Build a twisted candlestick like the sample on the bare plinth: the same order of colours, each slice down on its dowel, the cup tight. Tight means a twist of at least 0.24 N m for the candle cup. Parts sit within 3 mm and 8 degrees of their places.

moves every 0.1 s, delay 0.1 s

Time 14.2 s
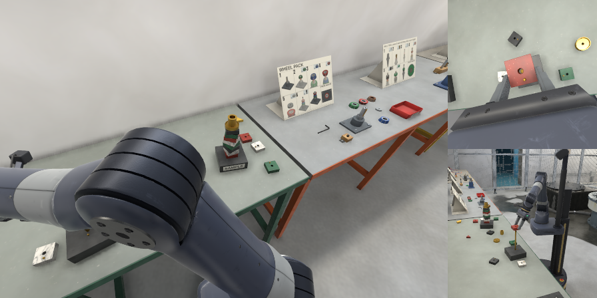C544 R388617316473588539585503553054e483540277

R502511500
R502509500
R502507500
hold
R502501500
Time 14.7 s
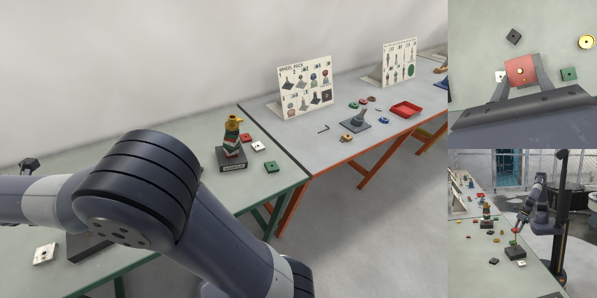C544 R388622316473588539585503553054e482541277

hold
hold
R501506500500500498500
R500514500499500496500
R500527500
R501538500500500499500
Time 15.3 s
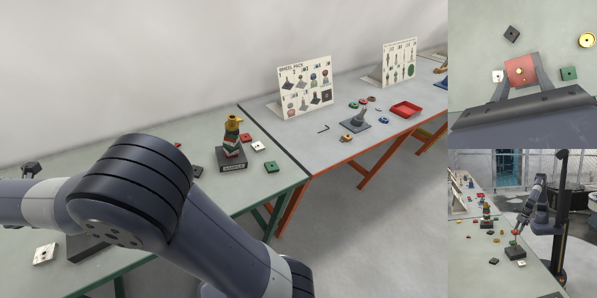C544 R388627316476589538585500553054e479542278

R501544500
R501545499
R501544499
R502541500
R501532500
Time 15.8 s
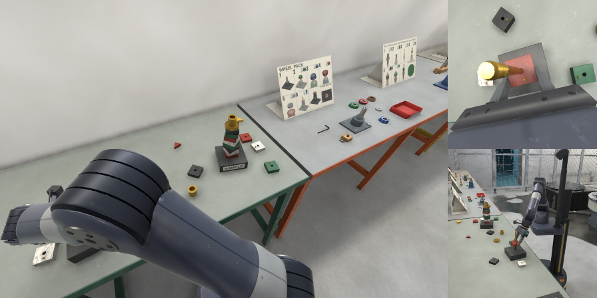C544 R388653316477589538585499553054e469551280

R501522500
R501514499
R502509499
R502504500
R501500500
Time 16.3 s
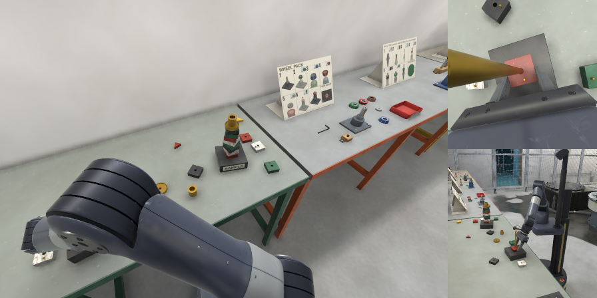C544 R388661316476589538585500553054e465555280

hold
hold
R501500500500500499518
R501499500
hold
hold
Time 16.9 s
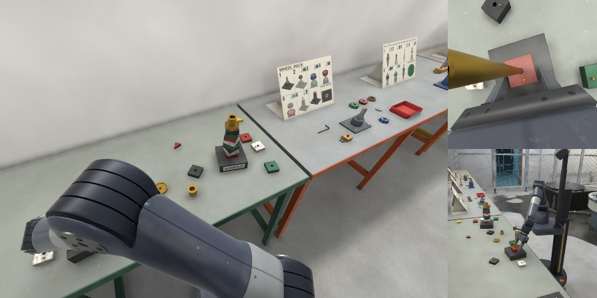C544 R388661316477589538585499553071e465555280

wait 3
R502492497
R506485494500500501503
R517481494
R529481496500501500500
R543485502499501499500
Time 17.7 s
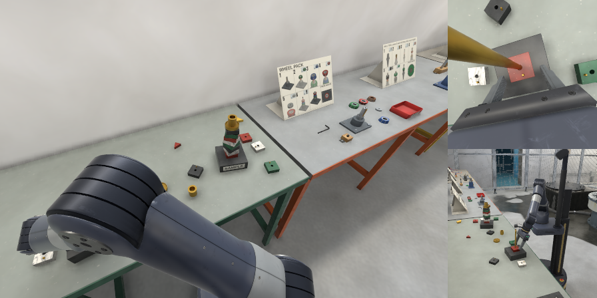C544 R391656314476589538585500553075e469550279

R553490508
R559494513499501499500
R559496515498501499500
R559497518498501499500
R557497519498501499500
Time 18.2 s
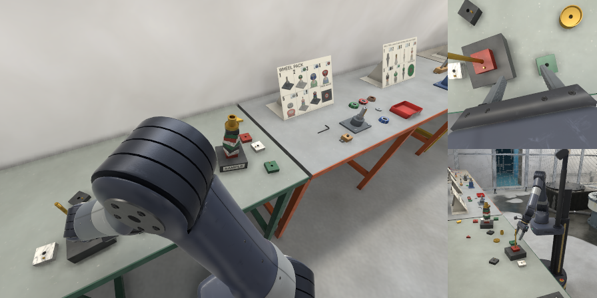C544 R421651320478590536586500552075e491536281

R557498521498501498500
R556499522498501498500
R555499524498501498500
R555499525498501498500
R554500527
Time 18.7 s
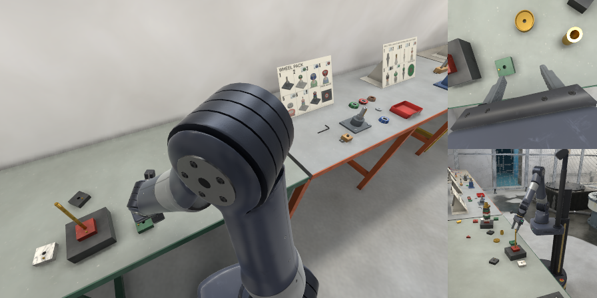C544 R451651331481592533586500551075e508530283

R553500529499501499500
R552500530499502499500
R552500531
R551501533
R550501534
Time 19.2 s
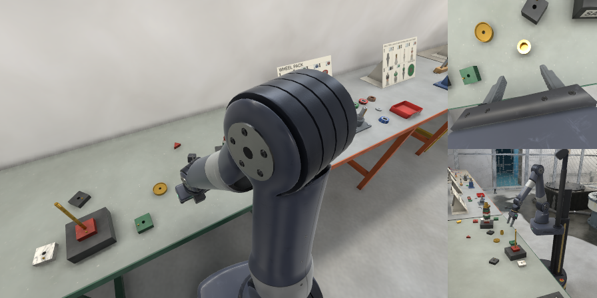C544 R479651347482593531587501549075e518529287

R550501536501501500500
R548502537
R547503539502502500500
R546503540502502500500
R545503540502501501500
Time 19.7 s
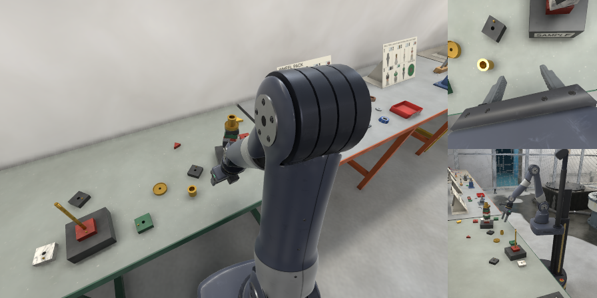C544 R505652367481592533588501548075e526531298

R543504542503501501500
R542505543503501501500
R541505544503501500500
R540505545502501500500
R538506546502501501500
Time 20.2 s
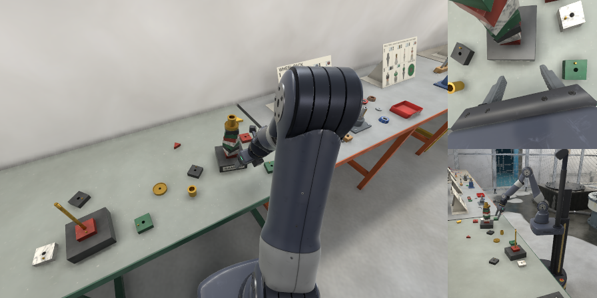C544 R528654390480590538588500547075e535539314

R536507546502501501500
R533508546
R527510543501501500500
R521512538
R513511526
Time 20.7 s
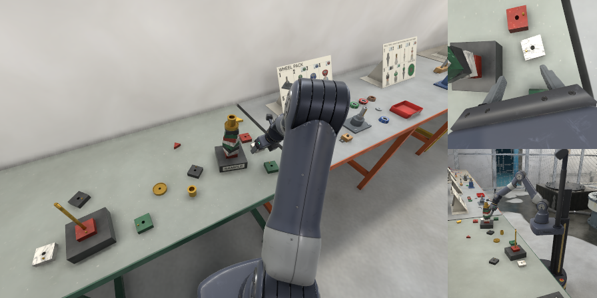C544 R544659412479589539589501546075e543550327

R505508515
R501504505
R500501501501500500500
hold
hold
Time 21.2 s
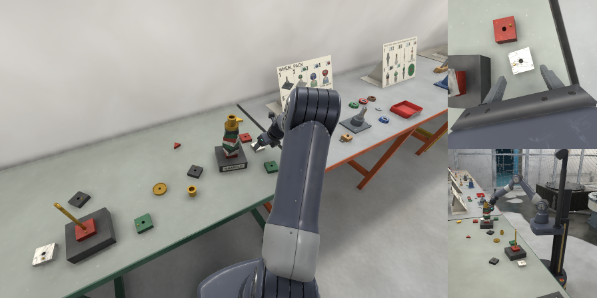C544 R548663420479589540589501546075e545556333

hold
hold
R499499498
R498499498
hold
hold
